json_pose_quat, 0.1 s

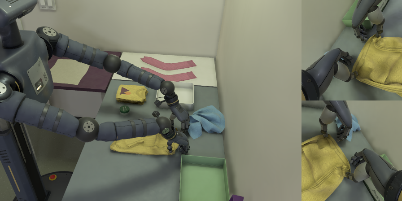R 703 6 29, -10 0 -99, 86 50 -9, 32, tips 15 23 124, 21 70 125, 4 71 125, -12 71 122, -27 73 110. L 703 144 30, -11 0 -99, -86 50 10, 32, tips 15 -23 125, 21 -70 125, 4 -70 125, -12 -71 122, -27 -73 109. Base. Camera 688 -962 1042, -8 79 -60, 99 11 1
{"right": {"position": [0.703, 0.006, 0.029], "rotation": [0.046, -0.499, -0.865, 0.026], "gripper": 0.032, "thumb": [0.015, 0.023, 0.124], "index": [0.021, 0.070, 0.125], "middle": [0.004, 0.071, 0.125], "ring": [-0.012, 0.071, 0.122], "little": [-0.027, 0.073, 0.110]}, "left": {"position": [0.703, 0.144, 0.030], "rotation": [0.047, 0.499, -0.865, -0.028], "gripper": 0.032, "thumb": [0.015, -0.023, 0.125], "index": [0.021, -0.070, 0.125], "middle": [0.004, -0.070, 0.125], "ring": [-0.012, -0.071, 0.122], "little": [-0.027, -0.073, 0.109]}, "base": [0.000, 0.000, 0.000]}

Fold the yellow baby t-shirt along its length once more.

{"right": {"position": [0.703, 0.006, 0.033], "rotation": [0.044, -0.499, -0.865, 0.025], "gripper": 0.033, "middle": [0.004, 0.070, 0.125], "little": [-0.028, 0.073, 0.110]}, "left": {"position": [0.704, 0.144, 0.034], "rotation": [0.041, 0.496, -0.867, -0.026], "little": [-0.028, -0.073, 0.110]}}
